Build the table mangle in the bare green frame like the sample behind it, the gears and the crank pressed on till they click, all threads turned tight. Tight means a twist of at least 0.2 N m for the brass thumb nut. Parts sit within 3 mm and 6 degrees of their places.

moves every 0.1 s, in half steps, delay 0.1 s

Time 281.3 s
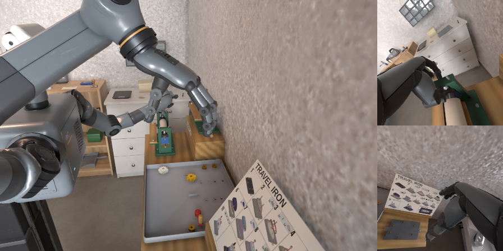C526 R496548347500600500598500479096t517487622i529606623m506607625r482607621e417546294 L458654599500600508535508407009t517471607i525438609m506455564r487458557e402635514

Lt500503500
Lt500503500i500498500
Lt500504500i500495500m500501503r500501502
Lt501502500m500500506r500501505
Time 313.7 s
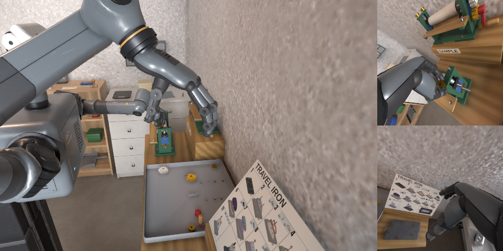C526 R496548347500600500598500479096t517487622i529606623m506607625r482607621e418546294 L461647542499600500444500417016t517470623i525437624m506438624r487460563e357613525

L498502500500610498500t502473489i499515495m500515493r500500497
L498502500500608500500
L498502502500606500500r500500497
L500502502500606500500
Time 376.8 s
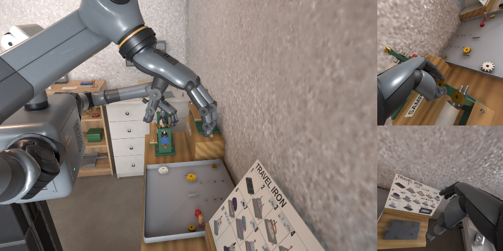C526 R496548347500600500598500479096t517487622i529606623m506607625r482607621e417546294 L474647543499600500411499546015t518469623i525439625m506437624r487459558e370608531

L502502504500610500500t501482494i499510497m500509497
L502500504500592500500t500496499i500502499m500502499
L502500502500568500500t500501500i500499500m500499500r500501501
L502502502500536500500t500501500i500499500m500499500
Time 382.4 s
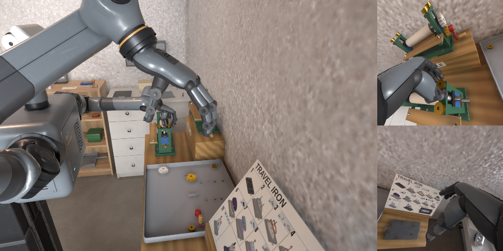C526 R496548347500600500598500479096t517487622i529606623m506607625r482607621e417546295 L474647544499600499426499433030t517476623i526430625m506430625r487460566e366612529

L500500500502438500500i499506500m500505500
L500500500502470502500t500497500i499506500m500505500
Li500502500m500505500
Lt500497499i500503499m500502499
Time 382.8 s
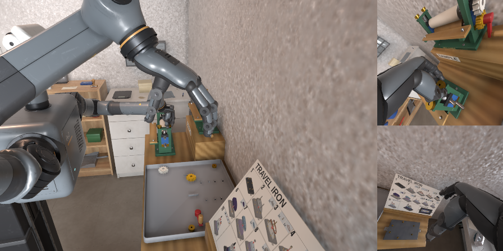C526 R496548347500600500598500479096t517487622i529606623m506607625r482607621e417546295 L475647544500600500464500407021t517473623i525436625m506435625r487460566e376616529

Lt501485496i499508497m500506497r500500498
L498500500500512500500t503474491i499514495m500511494r500500497
L498500500500538500500t503471489i499516494m500514493
L496500500498568500500t504471489i499516494m500514494r500500497
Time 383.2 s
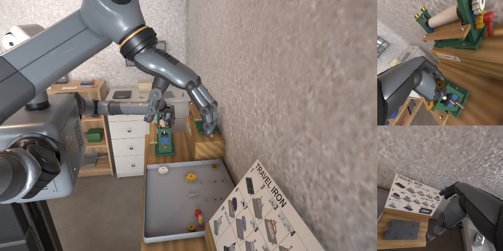C526 R496548347500600500598500479096t517487622i529606623m506607625r482607621e417546295 L475647544500600500461500408017t517471623i525438625m506437624r487460565e375616529

L496500500498594500500t503472489i499516494r500500497
L496500502500606500500
L498500502500608498500r500500497
L498500502500606498500
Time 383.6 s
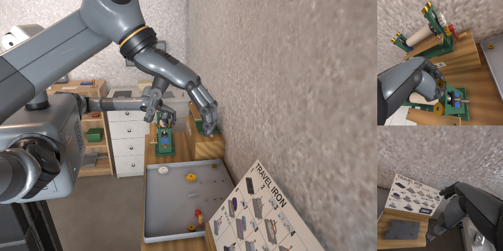C526 R496548347500600500598500479096t517487622i529606623m506607625r482607621e417546295 L474647543499600499414499449016t517470623i525438625m506438624r487460561e364611529

L498500502500604500500
L498500504500604500500r500499498
L500500504498608500500e563504513
L500500504498614500500
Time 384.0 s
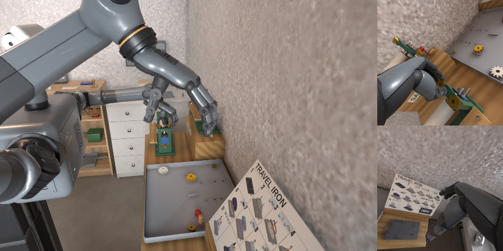C526 R496548347500600500598500479096t517487622i529606623m506607625r482607621e417546295 L474647543499600500403499523016t517470623i525438625m506438624r487459559e365606531

L500500504498616500500r500499499
L502500504498614500500t501479493i499513496m500511496
L502500502500596500500t500493498i500504499m500504499
L502498502500574500500t500501500i500499500m500499500r500501501
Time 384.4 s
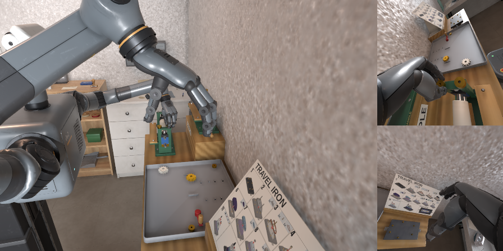C526 R496548347500600500598500479096t517487622i529606623m506607625r482607621e417546294 L474647544500600499452501588016t518470623i525438625m506438624r487458557e385608533

L502498500500542502500t500501500
L500500500500510502500t500502500i500499500m500498500
L498500500500476500500t500502500i500499500m500498500
L498500500500446500500t499504500i501495500m500495500r500500501
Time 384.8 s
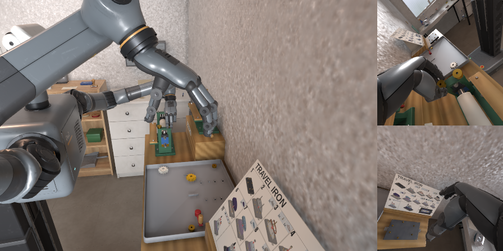C526 R496548347500600500598500479096t517487622i529606623m506607625r482607621e417546294 L474647544500600499484501599020t518472623i525435625m506436624r487459558e395607532

L498500500500416502500t499504500i501494499r500501504
L500500500500396502500i500496499r500501506
L500498498502386500500r500501506
L500498498502386498500m500499500r500500505
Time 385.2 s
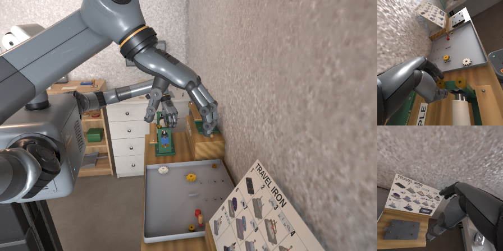C526 R496548347500600500598500479096t517487622i529606623m506607625r482607621e417546295 L474647544499600499433500574029t517476623i526430624m506431624r487460562e379607533

L500498496500392498500
L502500496500398498500e446490490
L504500498500398498500e471534483
L504500500500394498500
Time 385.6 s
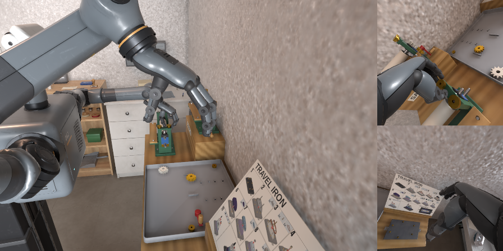C526 R496548347500600500598500479096t517487622i529606623m506607625r482607621e417546295 L474647544499600499400499503030t517477623i526430624m506430625r487460566e363603531

L504498500502388500500t500499501e522540493
L502500500502386500500t500501501i500499501
L502498500502398500500t500496500i500503500m500505500
L502500500502416500500t500495500i500504500
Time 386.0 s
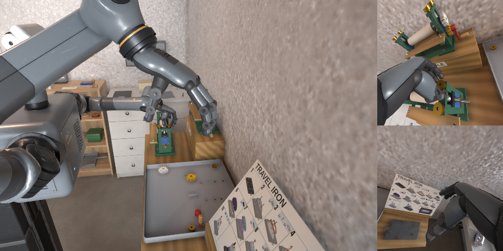C526 R496548347500600500598500479096t517487622i529606623m506607625r482607621e417546294 L474647544500600499429499430030t517476624i526430624m506430625r487460566e366612529

L502500500502446502500t500494500i499505500m500505500
L500500502502476502500t500496500i500504500m500505500
Lt500501500i500505500m500500499
Li500505500m500499500
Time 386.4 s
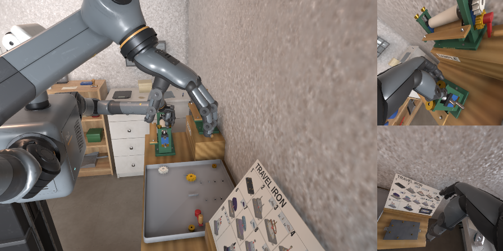C526 R496548347500600500598500479096t517487622i529606623m506607625r482607621e417546294 L475647544500600500464500407022t517473624i525434625m506435625r487460566e376616529

Li500505500
L500500500500518500500t501490498i500503499m500505499
L498502498498544500500t502480495i499507497m500510497r500500497
L496502498498572500500t503472490i499511495m500513494
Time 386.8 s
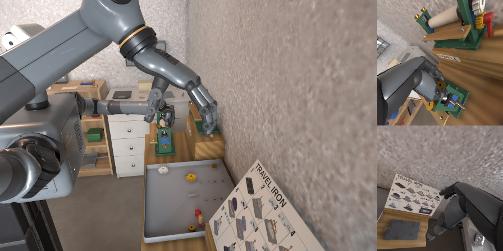C526 R496548347500600500598500479096t517487622i529606623m506607625r482607621e417546294 L475647544500600500459500409021t517474624i525438625m506436625r487460566e375615529

L496500500500598500500t502472489i499513495m500513494r500500497
L496500502500608500500t502471489i499514495m500514494r500500497
L498500502500608500500t502473489r500500497
L498500502500604498500r500500497
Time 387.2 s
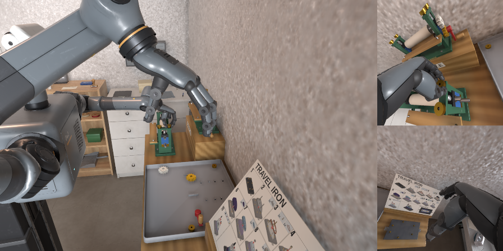C526 R496548347500600500598500479096t517487622i529606623m506607625r482607621e417546294 L474647543499600499412499452016t518469623i525437624m506437624r487460563e363610529

L500500504498604498500r500500497
L500500504498606500500
L500500504498610500500t501473489m500515494r500499498
L502500504498614500500
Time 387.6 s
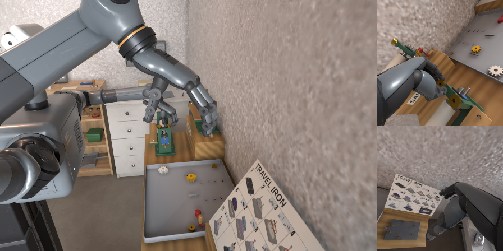C526 R496548347500600500598500479096t517487622i529606623m506607625r482607621e418546294 L474647543499600500404499528015t518469623i525437624m506437624r487460559e366605531

L502500502498616500500
L502498502500610500500t500482494i499510497m500510496
L502498502500592500500t500496499i500502499m500502499
L502498500500568500500t500501500i500499500m500499500
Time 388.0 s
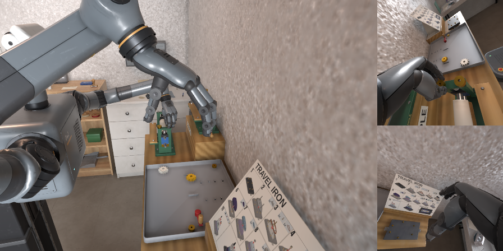C526 R496548347500600500598500479096t517487622i529606623m506607625r482607621e418546294 L474647544500600500456500590016t518469623i525437624m506437624r487459558e386607533

L502498500500536502500t500501500i500499500m500499500
L500498500500504502500t499501500i500499500m500498500
L498500498500468502500t500502500i500498500m500497500
L498500498500438500500t499505500i500495500m500495500r500501502
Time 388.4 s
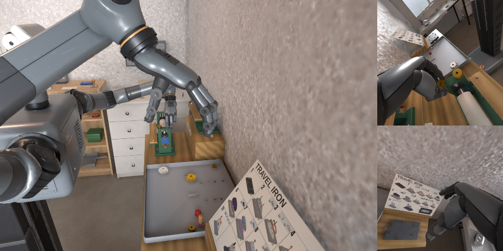C526 R496548347500600500598500479096t517487622i529606623m506607625r482607621e417546294 L474647544500600499484501599020t518472623i525435625m506435625r487459558e395607532

L498500500500412500500t499505500i500495500r500501505
L498498500500394500500i500497500r500501506
L500498498500386500500t499501500r500500506
L500498498500386500500e406482490
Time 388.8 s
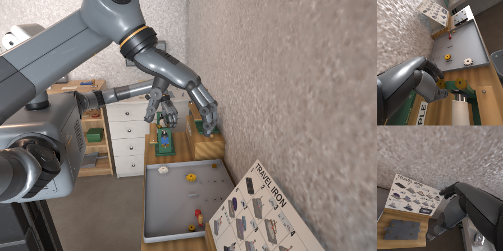C526 R496548347500600500598500479096t517487622i529606623m506607625r482607621e417546294 L474647544499600500430500572030t517476623i526430625m506431625r487460562e378606533

L502500498500392500500
L502500496500398500500r500500501e451508486
L502500498502400498500e479554479
L504500500502396498500e505574478
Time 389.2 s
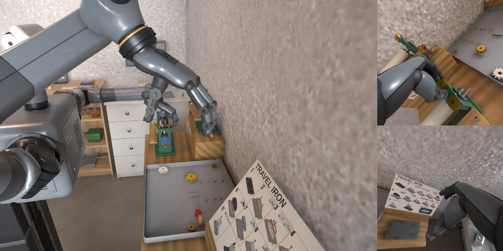C526 R496548347500600500598500479096t517487622i529606623m506607625r482607621e417546295 L474647544499600499400499499030t517477623i526430625m506430625r487460566e362604531

L504498500502392500500
L504498500502388500500t500499500i500501500m500501500
L502498500502398500500t500495500i500505500m500505500
L502498500502418500500
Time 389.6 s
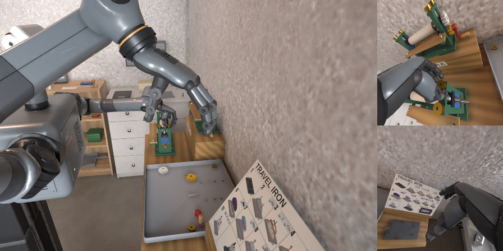C526 R496548347500600500598500479096t517487622i529606623m506607625r482607621e417546295 L474647544500600499430499429030t517476623i526430625m506430625r487460566e367615528

L500500502502450500500t500495500i500505500m500505500
L500500502502480500500t500496500i500505500m500505500
Lt500501500i500505500m500500499
L498500500500500502500i500505500m500499500
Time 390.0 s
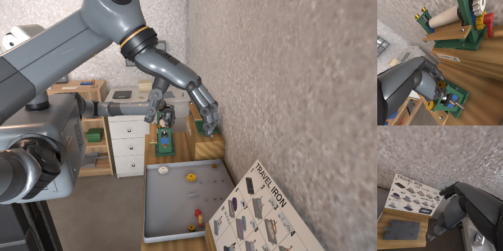C526 R496548347500600500598500479096t517487622i529606623m506607625r482607621e417546295 L475647544501600500464500407021t516473624i525436625m506436625r487460566e376618528

Lt501491498i500504499m500505499
Lt502479494i499509497m500510497r500500497
L498502498500520500500t503471490i499513495m500514494
L498502500500546500500t503478493i499511496m500510496r500500497
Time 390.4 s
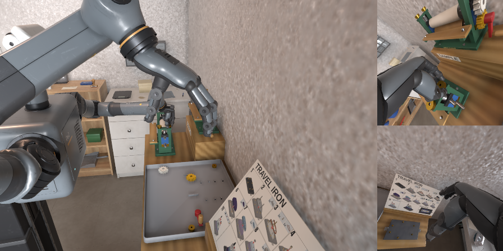C526 R496548347500600500598500479096t517487622i529606623m506607625r482607621e417546295 L475647544500600500464500407018t516472624i525438625m506437625r487460566e376618528

L496502500498576500500t503478493m500510496r500500497
L496502500498598502500t502477492i499512496m500511495r500500497
L498502500500610500500t502474490i499514494m500513494r500500497
L498502502500612500500t502472489i499516494m500514494r500500497
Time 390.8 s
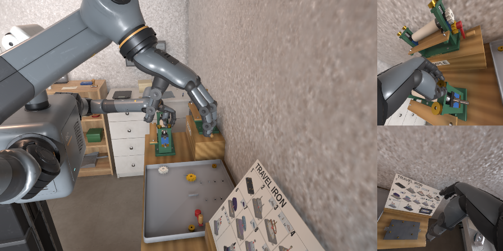C526 R496548347500600500598500479096t517487622i529606623m506607625r482607621e417546295 L474647543499600499422499437016t518470623i525437625m506438624r487460562e366614528

L498502502498608500500
L498502502498606498500r500499498
L500502502498606498500r500499498e548498512
L500502502498610500500
